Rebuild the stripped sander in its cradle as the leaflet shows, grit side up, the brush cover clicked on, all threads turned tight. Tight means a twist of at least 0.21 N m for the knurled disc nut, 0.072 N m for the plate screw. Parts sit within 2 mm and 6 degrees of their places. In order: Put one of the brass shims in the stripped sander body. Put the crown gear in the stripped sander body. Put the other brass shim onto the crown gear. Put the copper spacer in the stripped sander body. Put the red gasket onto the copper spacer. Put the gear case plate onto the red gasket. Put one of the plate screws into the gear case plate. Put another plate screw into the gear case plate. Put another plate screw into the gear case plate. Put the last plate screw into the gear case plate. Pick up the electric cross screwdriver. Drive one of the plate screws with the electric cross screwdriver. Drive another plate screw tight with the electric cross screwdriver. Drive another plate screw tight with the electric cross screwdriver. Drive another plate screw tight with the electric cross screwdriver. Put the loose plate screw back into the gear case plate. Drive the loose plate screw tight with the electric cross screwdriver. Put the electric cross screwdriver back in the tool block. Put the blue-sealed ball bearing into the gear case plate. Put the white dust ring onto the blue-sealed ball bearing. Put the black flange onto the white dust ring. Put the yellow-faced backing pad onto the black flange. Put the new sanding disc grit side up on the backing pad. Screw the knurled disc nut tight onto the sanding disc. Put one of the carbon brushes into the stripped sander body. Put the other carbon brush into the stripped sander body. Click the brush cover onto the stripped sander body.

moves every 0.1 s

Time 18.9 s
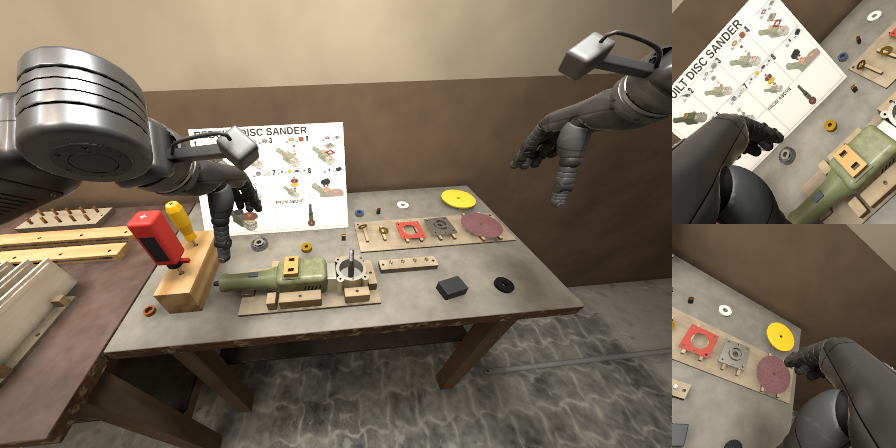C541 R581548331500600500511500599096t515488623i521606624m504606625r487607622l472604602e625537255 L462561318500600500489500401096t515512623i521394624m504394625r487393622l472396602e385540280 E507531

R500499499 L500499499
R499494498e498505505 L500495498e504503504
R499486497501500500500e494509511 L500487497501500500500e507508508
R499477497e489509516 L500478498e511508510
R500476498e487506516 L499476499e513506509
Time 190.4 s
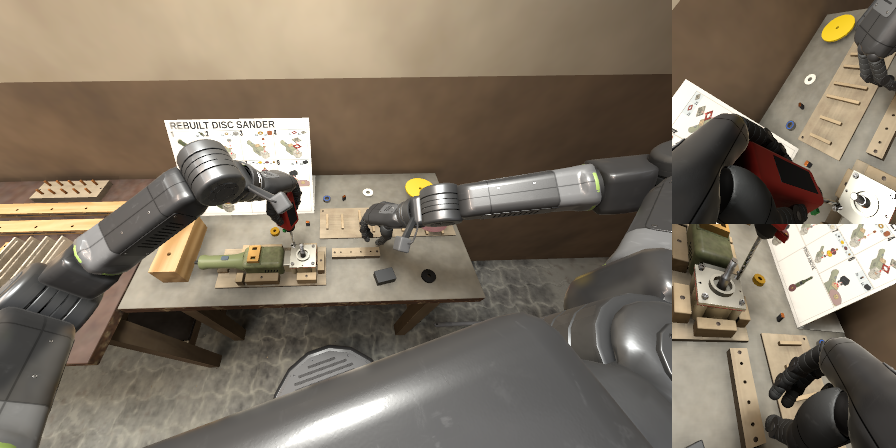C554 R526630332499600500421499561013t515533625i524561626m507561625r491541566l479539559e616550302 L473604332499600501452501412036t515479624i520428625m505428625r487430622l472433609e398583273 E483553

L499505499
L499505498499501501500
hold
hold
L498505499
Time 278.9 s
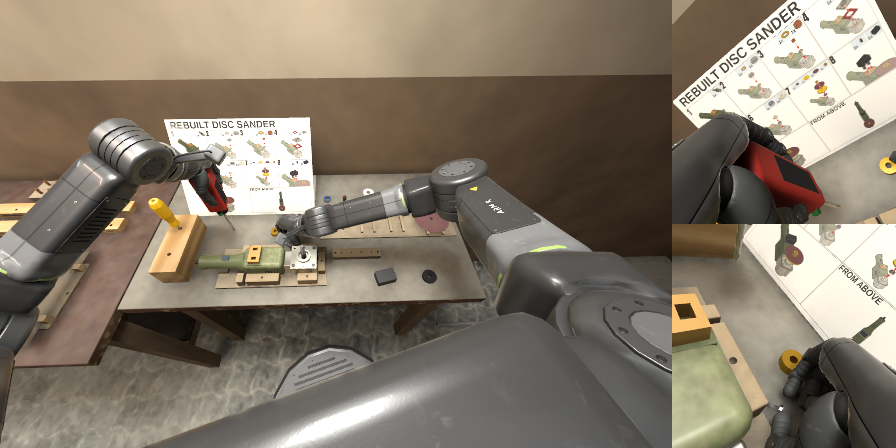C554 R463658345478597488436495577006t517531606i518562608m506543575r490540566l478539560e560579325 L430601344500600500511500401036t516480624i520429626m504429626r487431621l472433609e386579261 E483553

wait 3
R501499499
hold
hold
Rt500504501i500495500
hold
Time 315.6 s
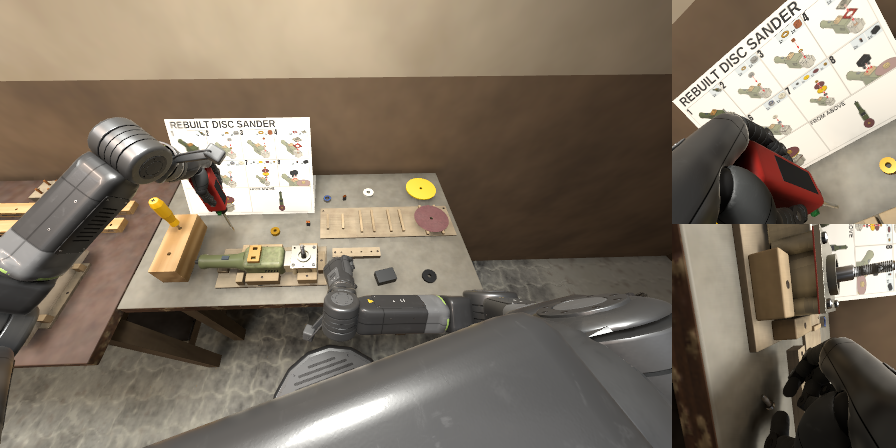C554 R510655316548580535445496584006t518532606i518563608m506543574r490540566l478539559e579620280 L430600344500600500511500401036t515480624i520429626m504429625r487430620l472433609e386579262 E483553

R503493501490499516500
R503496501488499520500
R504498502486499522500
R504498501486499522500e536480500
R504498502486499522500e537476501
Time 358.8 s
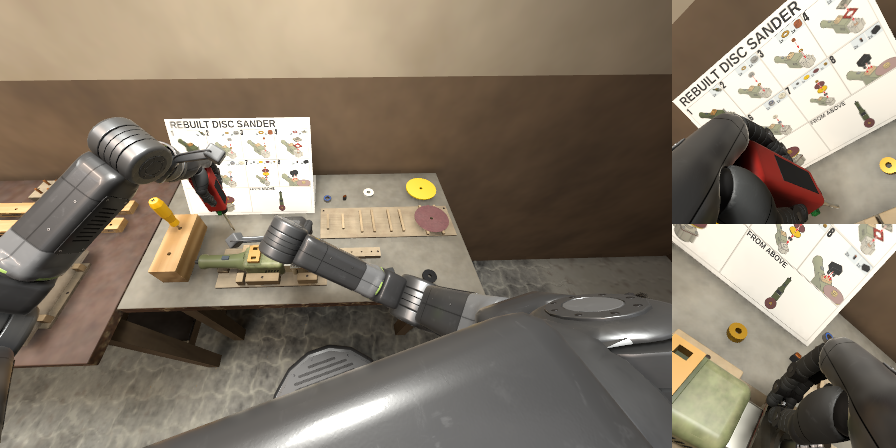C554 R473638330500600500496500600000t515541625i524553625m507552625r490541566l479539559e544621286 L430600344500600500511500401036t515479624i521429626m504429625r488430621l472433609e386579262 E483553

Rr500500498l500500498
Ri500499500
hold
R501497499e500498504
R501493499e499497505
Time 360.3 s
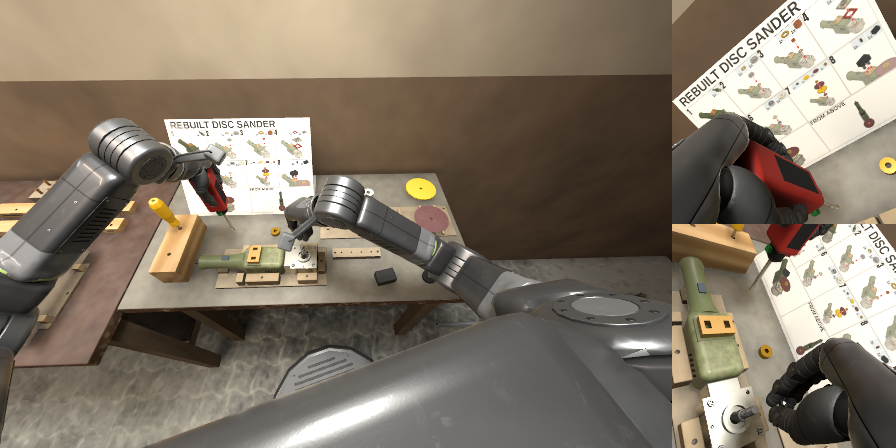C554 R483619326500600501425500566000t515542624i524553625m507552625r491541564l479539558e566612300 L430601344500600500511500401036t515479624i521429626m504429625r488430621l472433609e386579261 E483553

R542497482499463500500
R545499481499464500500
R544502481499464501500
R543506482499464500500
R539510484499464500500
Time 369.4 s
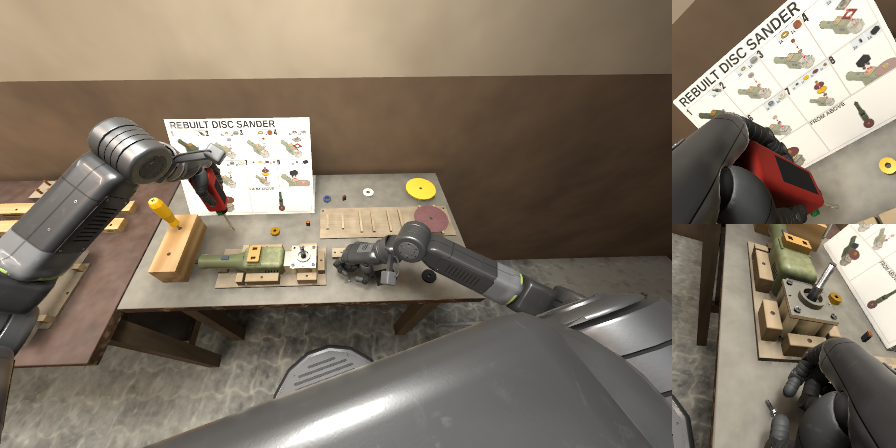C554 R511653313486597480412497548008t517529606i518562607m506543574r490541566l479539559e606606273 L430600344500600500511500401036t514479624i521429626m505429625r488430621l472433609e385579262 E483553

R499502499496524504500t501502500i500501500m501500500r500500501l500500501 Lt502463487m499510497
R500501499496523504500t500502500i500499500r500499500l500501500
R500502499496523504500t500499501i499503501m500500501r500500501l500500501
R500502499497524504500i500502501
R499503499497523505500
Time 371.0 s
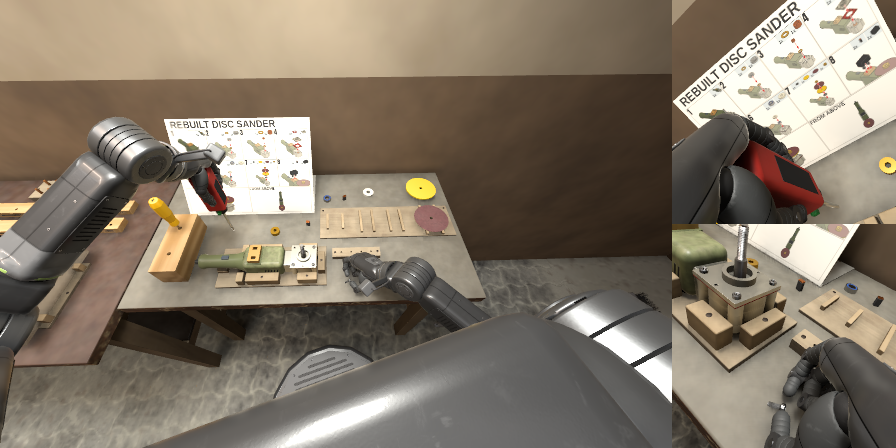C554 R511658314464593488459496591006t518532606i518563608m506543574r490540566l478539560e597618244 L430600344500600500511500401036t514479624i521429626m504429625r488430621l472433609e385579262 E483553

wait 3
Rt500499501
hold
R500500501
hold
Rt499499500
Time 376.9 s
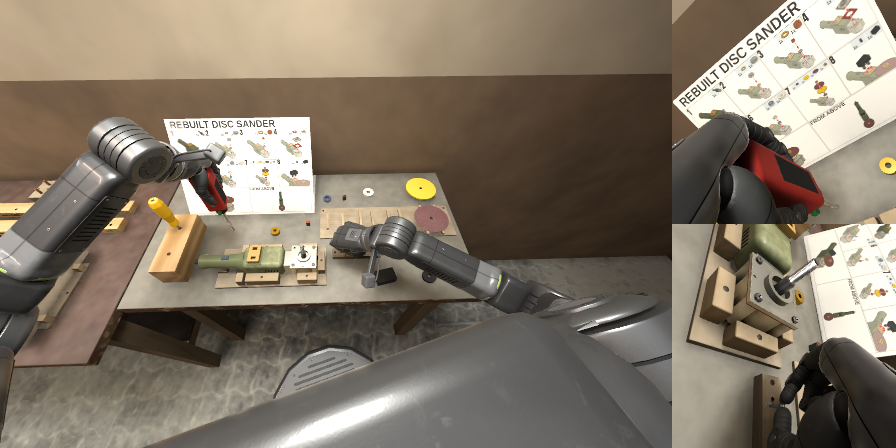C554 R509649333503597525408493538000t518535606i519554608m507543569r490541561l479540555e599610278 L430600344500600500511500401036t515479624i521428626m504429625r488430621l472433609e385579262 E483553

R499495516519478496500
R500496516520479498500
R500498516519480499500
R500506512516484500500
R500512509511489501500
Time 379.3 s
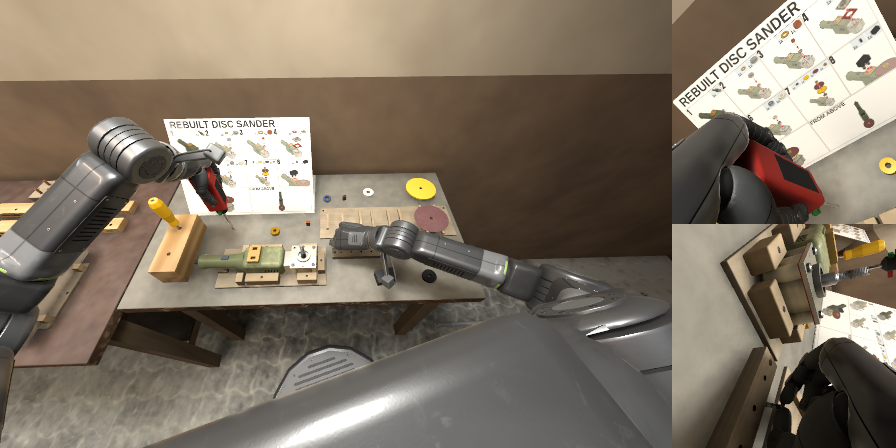C554 R508652343491582557400491497000t518535606i519554608m507543569r490541561l479540555e605603283 L430600344500600500511500401036t516479624i520428626m505429625r488431620l472433609e385579262 E483553

R500499496
R500498496
hold
R500499497
R500499496 Lt501463487
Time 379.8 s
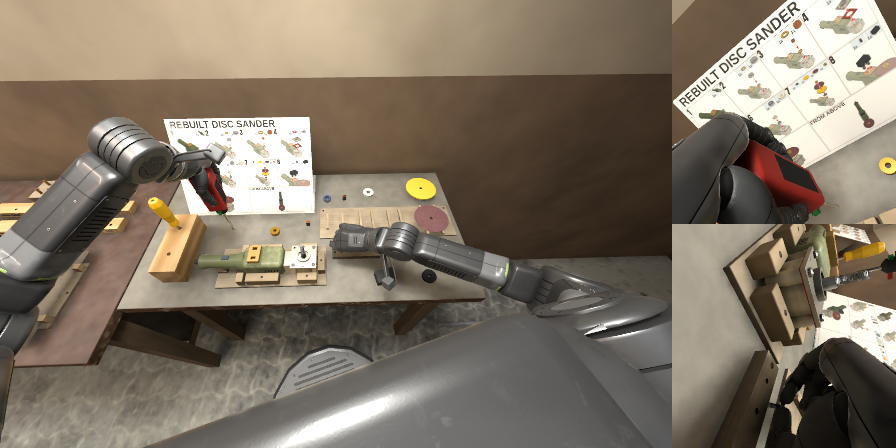C554 R508652342491582557400491497000t518535606i519554608m507543569r490541561l479540555e605603282 L430600344500600500511500401036t516479624i520428626m505429625r488431620l472433609e385579262 E483553

R500499496
hold
R500499498
hold
hold
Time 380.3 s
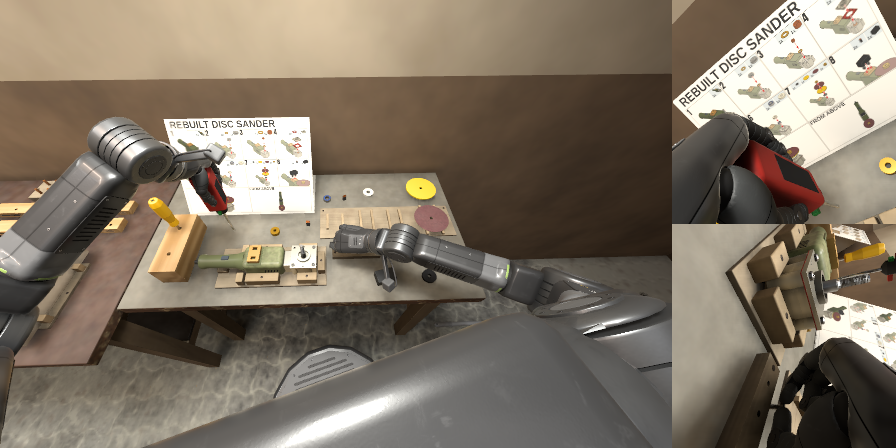C554 R508652341491582557400491497000t518535606i519554608m507543569r490541561l479540555e605603282 L430600344500600500511500401036t516479624i520428626m505429625r488431620l472433609e385579262 E483553

hold
R500497499
R500494499
R500491500
R501490500
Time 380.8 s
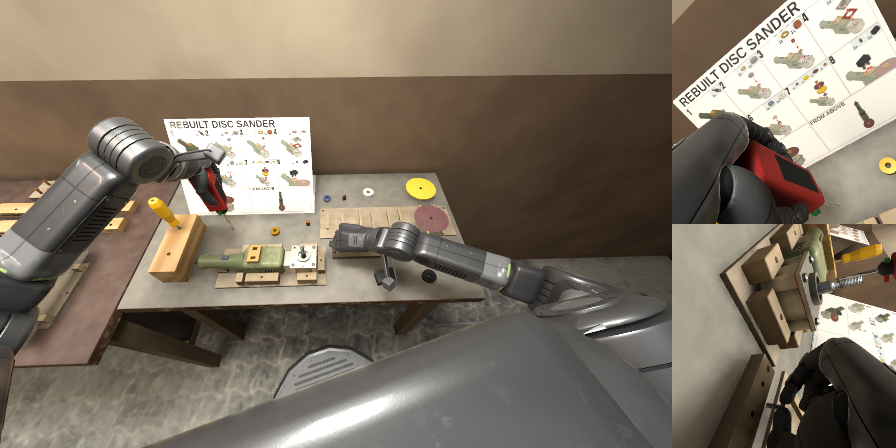C554 R508651341491582557401490497000t518535606i519554608m507543569r490541561l479540555e605603282 L430600344500600500511500401036t516479624i520428626m505429625r488431620l472433609e385579262 E483553

hold
R500496499
hold
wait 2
Lt500463487
Re504490508
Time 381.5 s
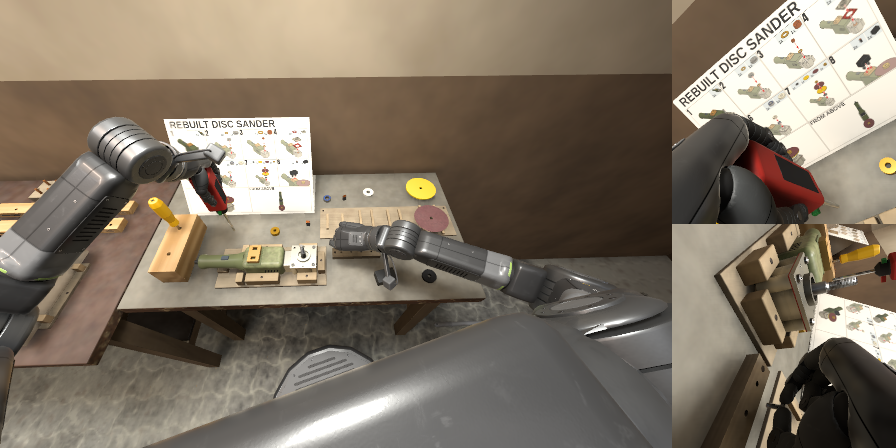C554 R508649341491582557400490497000t518535606i519554608m507543569r490541561l479540555e606602282 L430600344500600500511500401036t516479624i520428626m505429625r488430620l472433609e385579262 E483553

Re506481518
Re507474524
Re506474524
Re504474523
Re502476522
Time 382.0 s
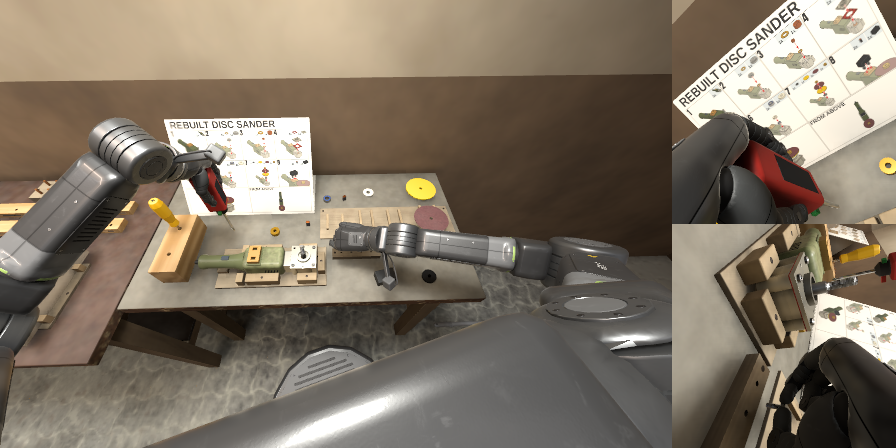C554 R508650341491582557400491497000t518535606i519554608m507543569r490541561l479540555e608592292 L430601344500600500511500401036t515479624i520428626m505429625r488430620l472433609e385579261 E483553

Re500478520
Re499478520
Re498478519
Re497478518
Re496479517
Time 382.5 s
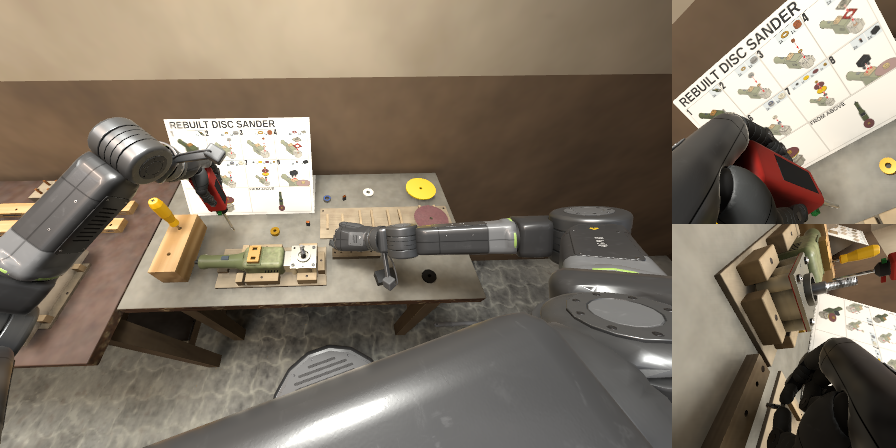C554 R508650341490582557401490497000t518535606i519554608m507543569r490541561l479540555e607582301 L430600344500600500511500401036t515479624i520428626m505429625r488430620l472433609e385579261 E483553

Re494480517
Re493479518
Re492478518
Re491479517
Re489479517
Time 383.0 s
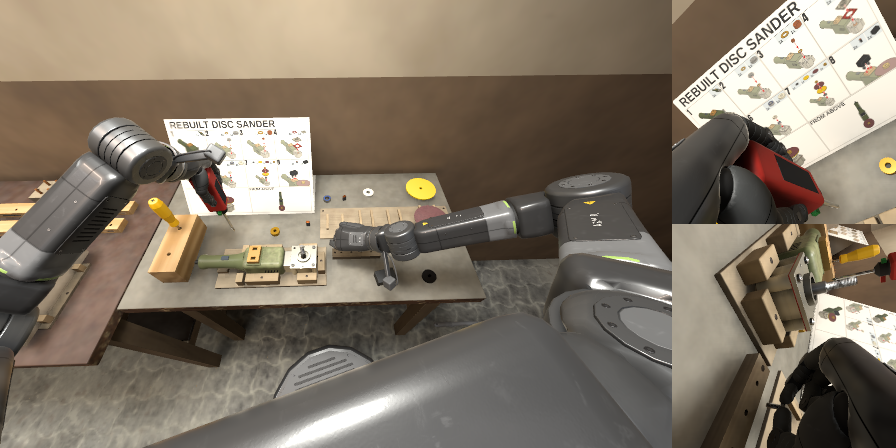C554 R508650341490582557401490497000t518535606i519554608m507543569r490541561l479540555e604572309 L430600344500600500511500401036t515479624i520428626m505429625r488430620l472433609e385579261 E483553

Re488478517
Re485477518
Re486479516
hold
Re495494505
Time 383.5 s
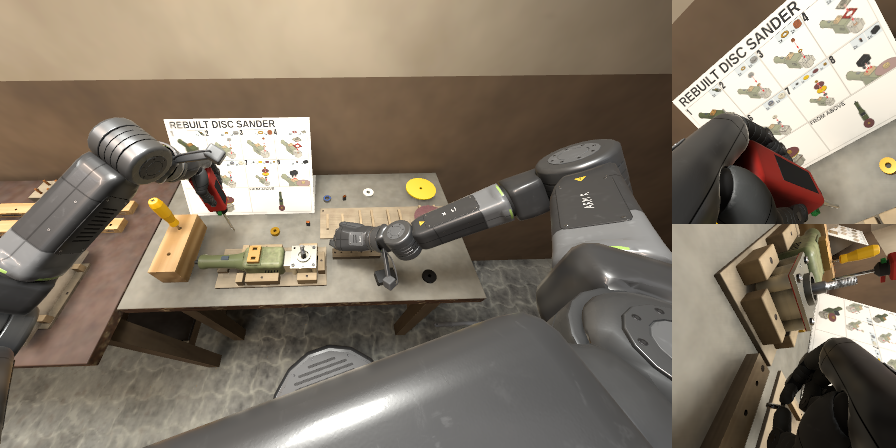C554 R508650341490582557401490497000t518535606i519554608m507543569r490541561l479540555e598563316 L430600344500600500511500401036t515479624i520428626m505429625r488430620l472433609e385579261 E483553

hold
hold
hold
R494485502501504500500e497495503 L498492507
R486472504501508499500e490489508 L495488517
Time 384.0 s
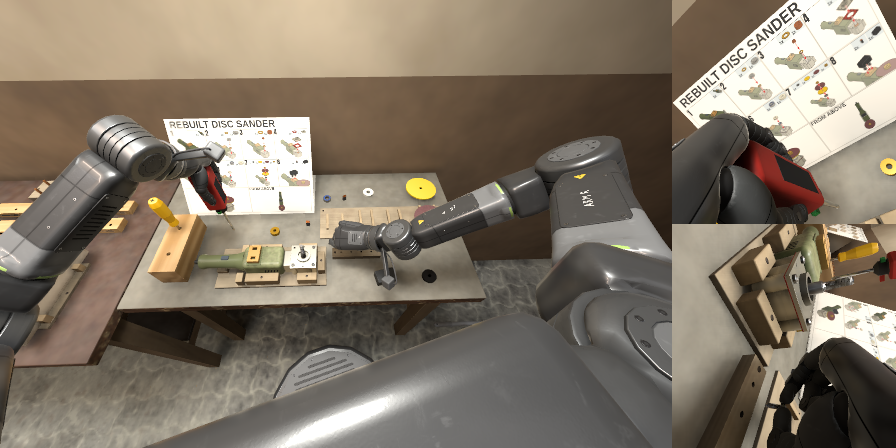C554 R507647341492582557400490500000t518535606i519554608m507543569r490541561l479540555e598562317 L429599345500600500511500401036t515479624i520428626m505429625r488430620l472433609e385578262 E483553

R472462509500516498500e473484519 L491491531
R463463511499521498500e454486526 L487501539
R458467511500526498500e442491528 L487506540
R462472508500527497500e438496523 L489505532
R466479504500528497500e438501518 L494500518
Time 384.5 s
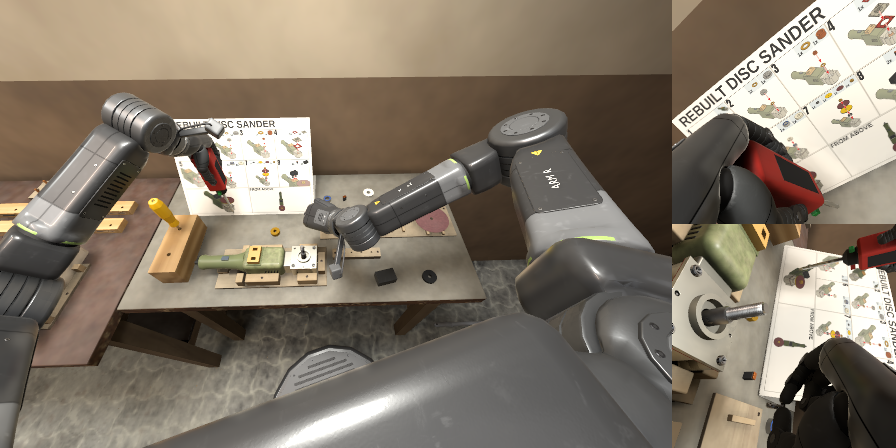C554 R491632346516582555407494536000t518535606i519554608m507543569r490541561l479540555e578557326 L424601362500600499511499401036t515479624i520428626m505429625r488430620l472433609e392575270 E483553

R471484502500528497500e439505513 L498499506
R476489499501528498500e442510507
R478492498501528498500e443511503
R481496497501528498500e446513499
R482498497501528497500e445510496
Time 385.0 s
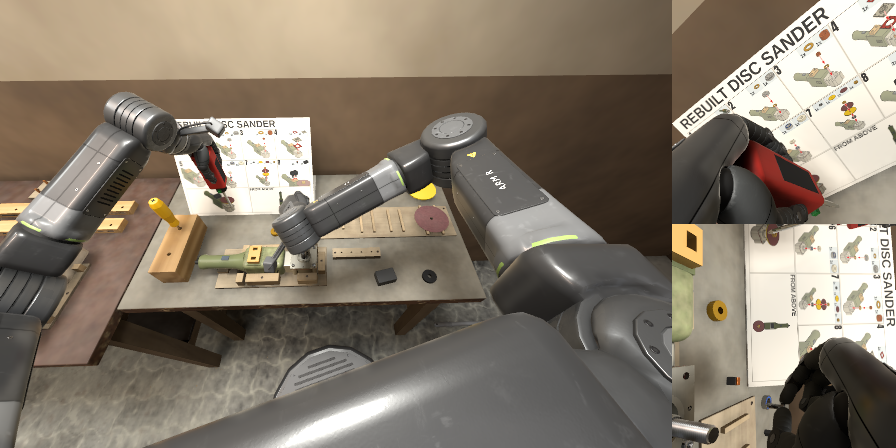C554 R482628346539581544429496570000t518535606i519554608m507543569r490541561l479540555e551561330 L424600363500600500511500401036t515479624i520428626m505429625r488430620l472433609e393575271 E483553

R484500496501528497500e449510493
R485499494502528498500e451510490
R488501492501528498500
R490502489501528498500
R492503486501527498500
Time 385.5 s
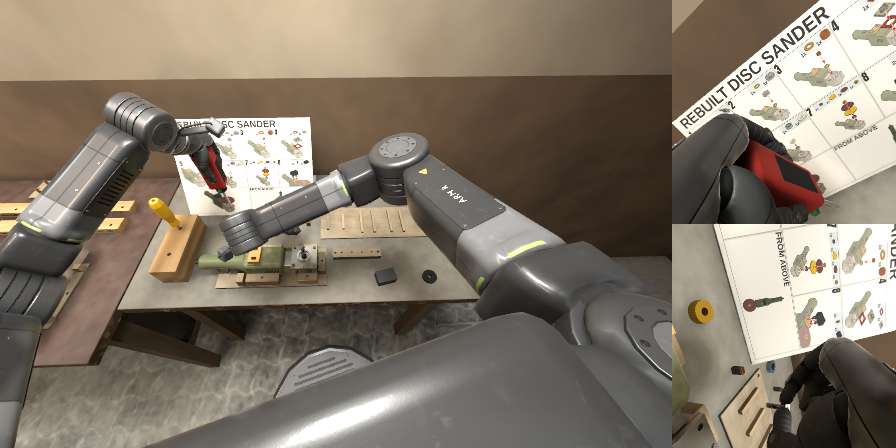C554 R476629342559578519472498596000t518535606i519554608m507543569r490541561l479540555e530567325 L424601363500600500511500401036t515479624i520428626m505429625r488430620l472433609e393575271 E483553

R494504483502527498500e464509484
R498508479501527497500e462494485
R500510477502526497500e462486485
R501517481502520498500e471496485
R501521488502513499500
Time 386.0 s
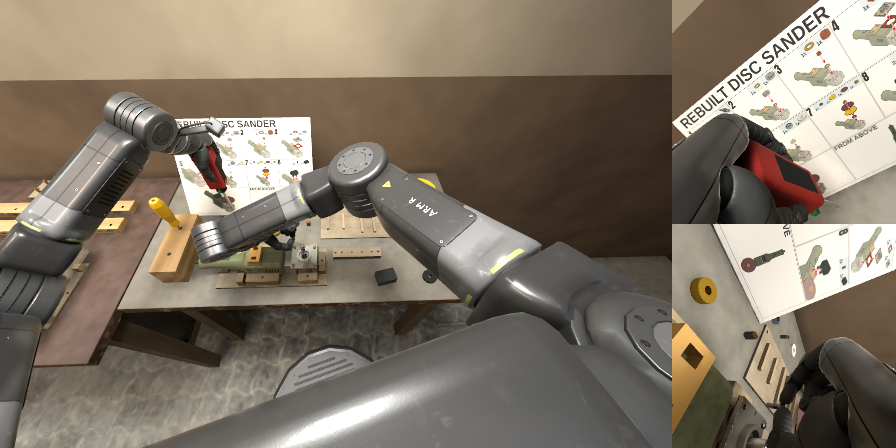C554 R475635332565576497511495599000t518535606i519554608m507543569r490541561l479540555e514567318 L424601363500600500511500401036t515479624i520428626m505429625r488430620l472433609e393575271 E483553

R502517494500506499500
hold
R501500499500500500500
hold
hold
R502500500
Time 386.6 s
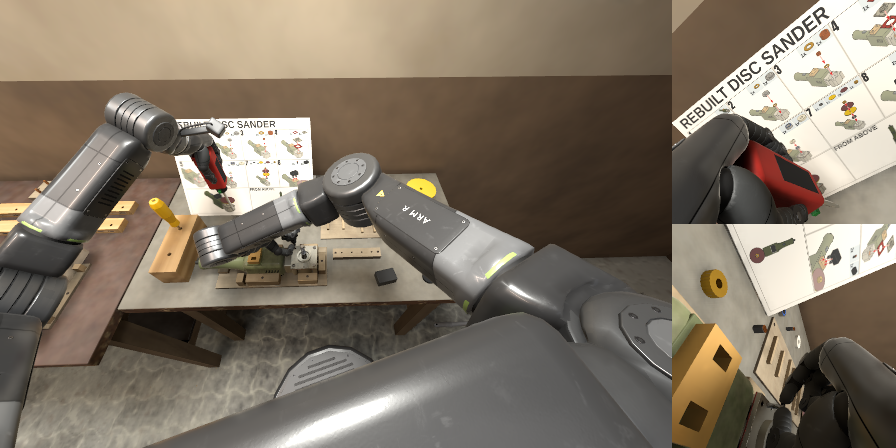C554 R475638331566575494514495599000t518535606i519554608m507543569r490541561l479540555e511570316 L424601363500600500511500401036t515479624i520428626m505429625r488430620l472433609e393575271 E483553

R503501501
R503502501
R502502500
hold
hold
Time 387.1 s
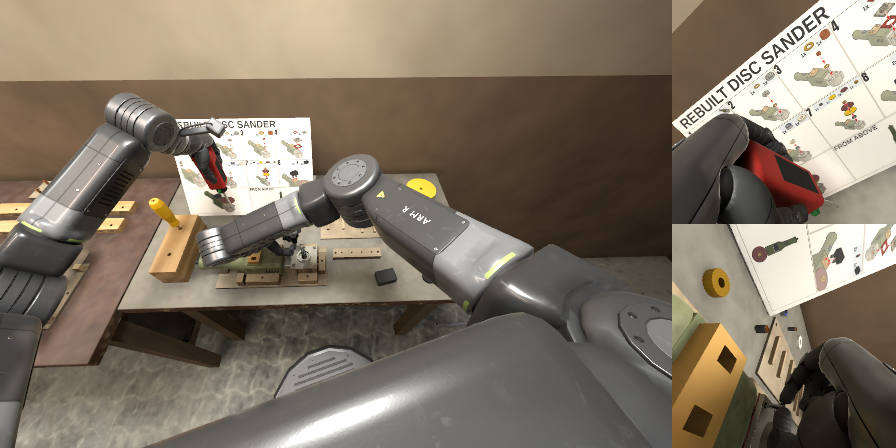C554 R475639331566575494514495599000t518535606i519554608m507543569r490541561l479540555e512571316 L424601363500600500511500401036t515479624i520428626m505429625r488430620l472433609e393575271 E483553

hold
hold
hold
R502499499
hold
hold
hold
R502500500
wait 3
R501499499
hold
hold
R501500499
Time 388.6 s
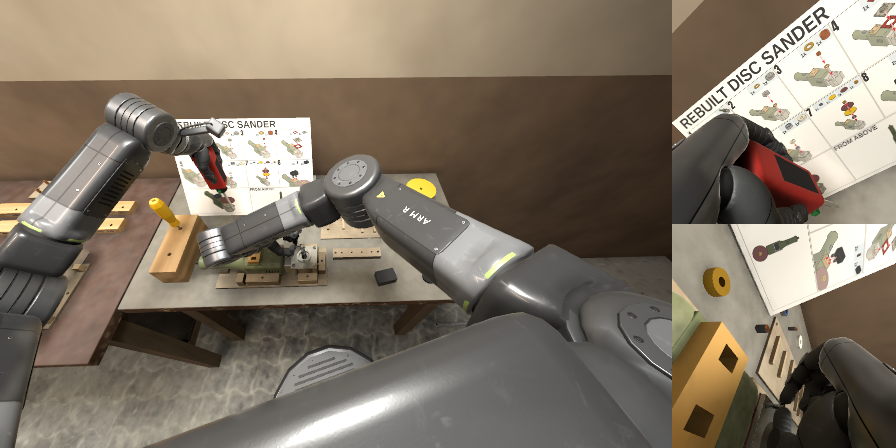C554 R475640332566575494514495599000t518535606i519554608m507543569r490541561l479540555e512571316 L424601363500600500511500401036t515479624i520428626m505429625r488430620l472433609e393575271 E483553

Re501505499
hold
hold
hold
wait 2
R501501499
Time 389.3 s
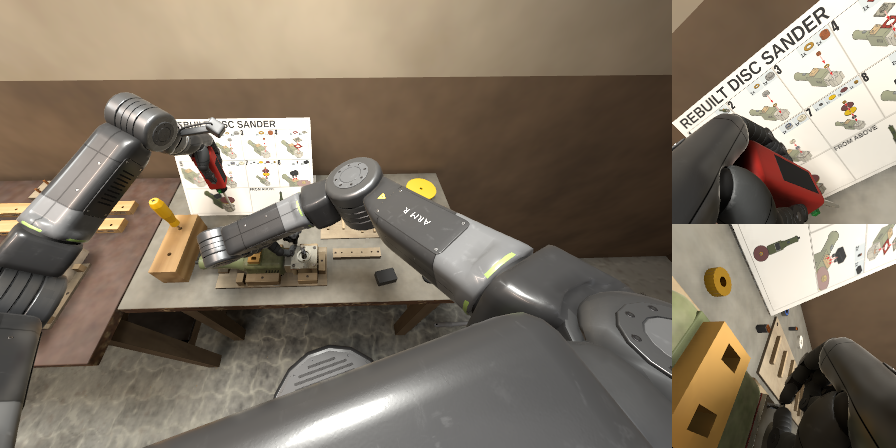C554 R475640331566575494514495599000t518535606i519554608m507543569r490541561l479540555e512572316 L424601363500600500511500401036t515479624i520428626m505429625r488430620l472433609e393575271 E483553

hold
R502501499
hold
hold
hold
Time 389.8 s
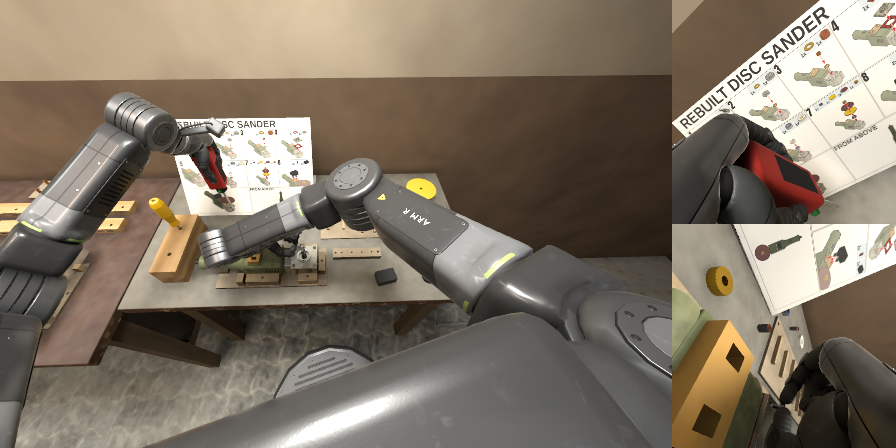C554 R476641331566575494514495599000t518535606i519554608m507543569r490541561l479540555e512572316 L424601363500600500511500401036t515479624i520428626m505429625r488430620l472433609e393575271 E483553

hold
hold
hold
hold
hold
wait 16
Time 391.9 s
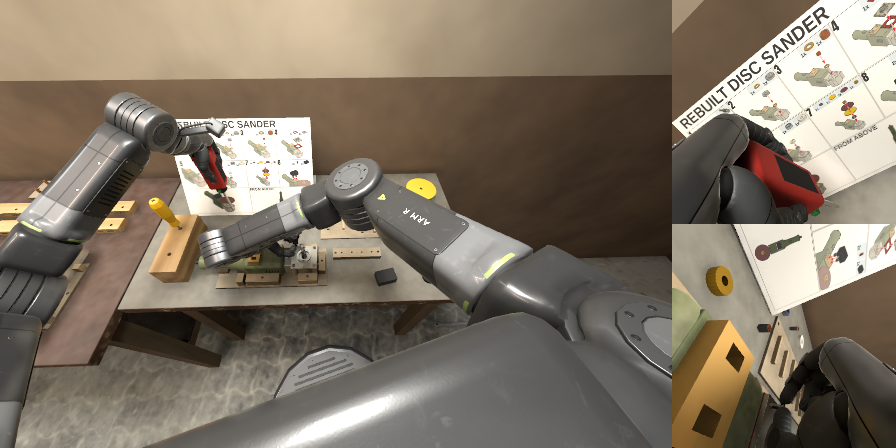C554 R476641331566575494514495599000t518535606i519554608m507543569r490541561l479540555e512572316 L424601363500600500511500401036t515479624i520428626m505429625r488430620l472433609e393575271 E483553

hold
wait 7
R500500500
R500501500
R501502499
hold
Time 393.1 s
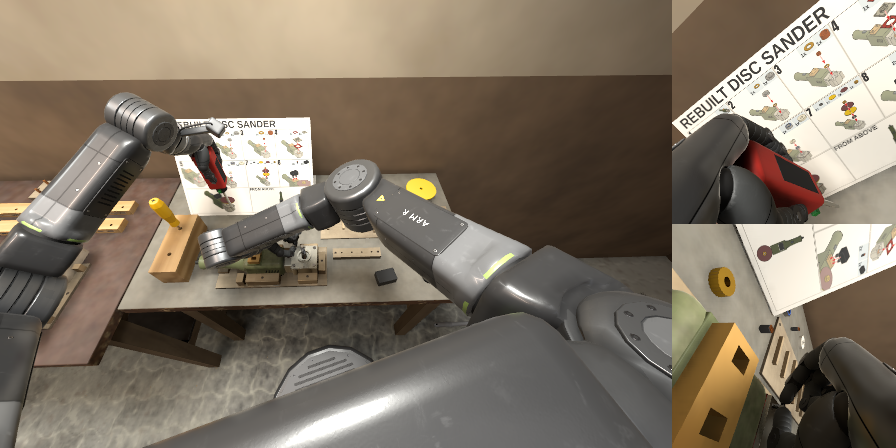C554 R475641331566575494514495599000t518535606i519554608m507543569r490541561l479540555e512573315 L424601363500600500511500401036t515479624i520428626m505429625r488430620l472433609e393575271 E483553

hold
hold
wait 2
Rt501500500i500499500
Rt500499500i500501500
Rt500498500i500502500
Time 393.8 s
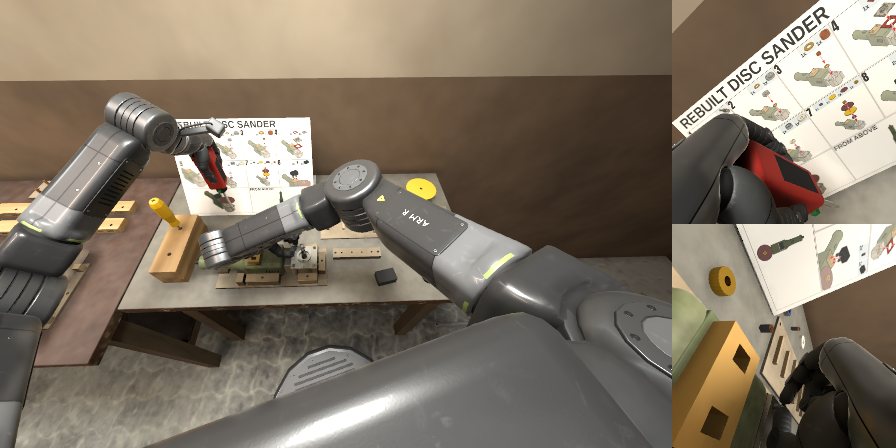C554 R475641331566575494514495599000t518535606i519555608m507543569r490541561l479540555e512573315 L424601363500600500511500401036t515479624i520428626m505429625r488430620l472433609e393575271 E483553

Rt500497501i500503500
Rt500496500i499505500m500500501r500500501
Ri499506500m500500502r500500502l500500502
Rt500499500m500499503
Rm500499503r500500502
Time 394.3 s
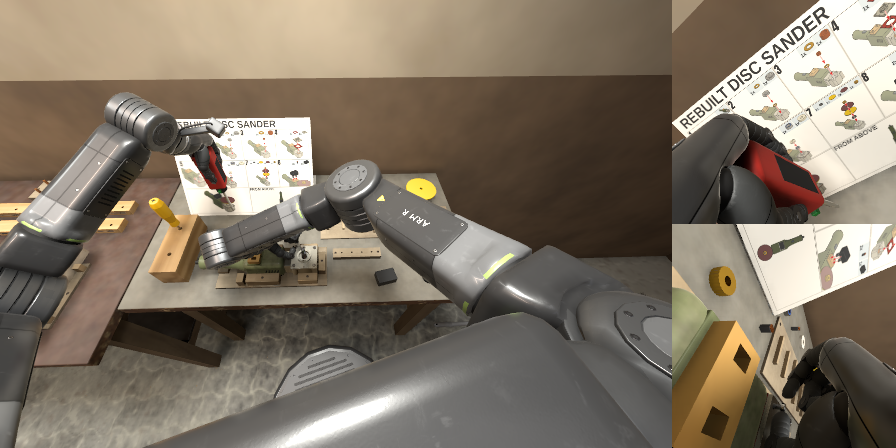C554 R475641331566575494514495599006t518531606i518562608m506543571r490541562l478540557e512573315 L424601363500600500511500401036t515479624i520428626m505429625r488430620l472433609e393575271 E483553

Rm500500502r500500502l500500502
Rm500501502r500500502
Rr500500502
Rl501500501
Rm500500501
R501498499
R501495499l500499501
R501491499
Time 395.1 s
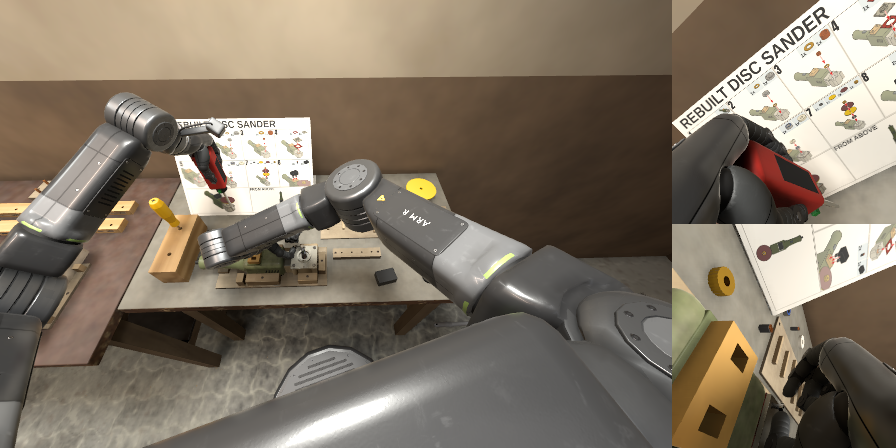C554 R475641331566575494514495599006t518531606i518562608m507543574r490541566l479539560e512573315 L424601363500600500511500401036t515479624i520428626m505429625r488430620l472433609e393575271 E483553

R501488500e500490503
R501489500e499489503
hold
hold
hold
R502504499
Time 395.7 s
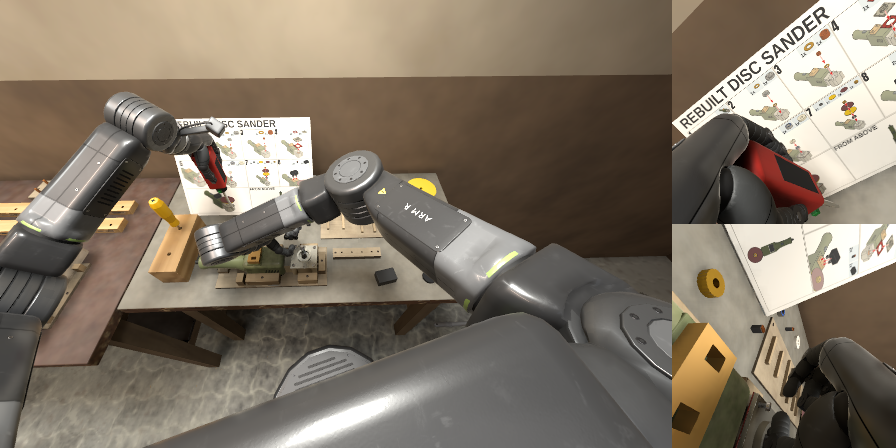C554 R475637332566575494514495599006t518531606i518562608m507543574r490541566l479539560e512569316 L424601363500600500511500401036t515479624i520428626m505429625r488430620l472433609e393575271 E483553

R503508499
R503510499e502513497
R502508499e502513497
hold
hold
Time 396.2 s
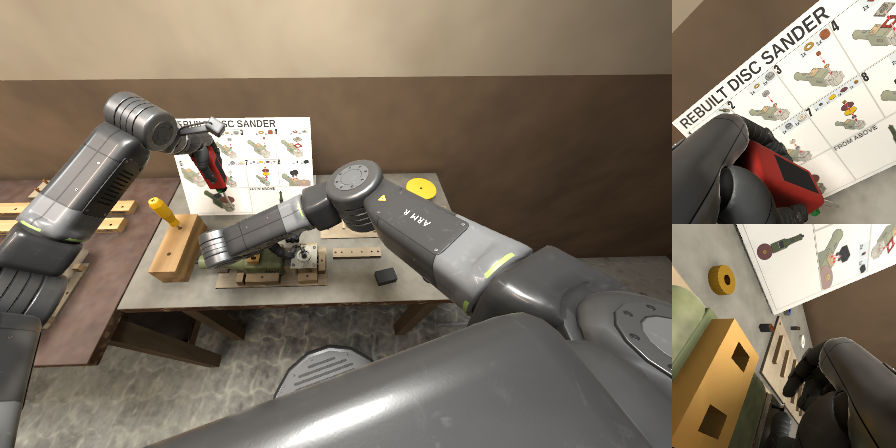C554 R476641331566575494514495599006t518531606i518562608m507543574r490541566l479539560e513573315 L424600363500600500511500401036t515479624i520428626m505429625r488430620l472433609e393575271 E483553

R501499499
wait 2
Rt500505500i501495500
hold
Ri501495500
Rt500502500i500495500
